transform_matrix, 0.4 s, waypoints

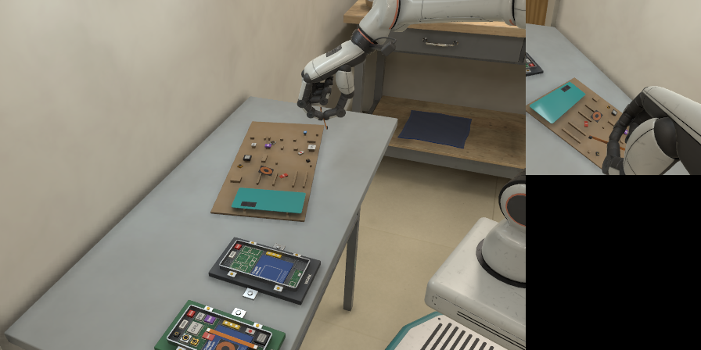R 543 80 138, -1 10 -99, 79 61 5, 0, tips 25 57 154, 27 74 157, 9 62 99, -14 58 88, -31 56 79. Base. Camera -74 927 706, 58 -58 -57, -74 -67 -5
matrix: -0.611 0.792 -0.012 0.543 0.787 0.608 0.103 0.080 0.089 0.054 -0.995 0.138; gripper: 0.000; thumb: 0.025 0.057 0.154; index: 0.027 0.074 0.157; middle: 0.009 0.062 0.099; ring: -0.014 0.058 0.088; little: -0.031 0.056 0.079
base: 0.000 0.000 0.000

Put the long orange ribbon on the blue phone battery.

matrix: -0.811 0.584 -0.029 0.542 0.574 0.805 0.151 0.109 0.112 0.106 -0.988 0.130; gripper: 0.001; thumb: 0.025 0.058 0.154; index: 0.026 0.074 0.155; middle: 0.009 0.062 0.100; ring: -0.015 0.058 0.088; little: -0.030 0.056 0.080
